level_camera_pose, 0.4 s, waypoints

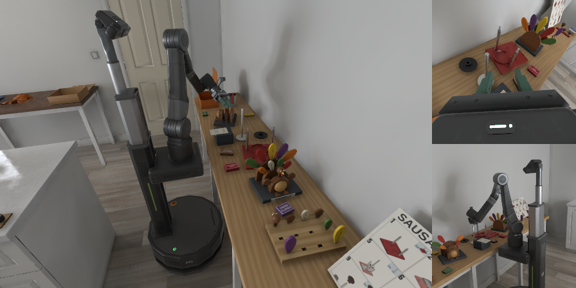R 56 503 1221, 59 57 -57, -50 -30 -81, 49. Base. Camera 744, -3 53 84, 100 5 0
R514626555559557443450470419049 B500500500

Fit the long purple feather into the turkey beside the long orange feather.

R516625517551559437437476426049
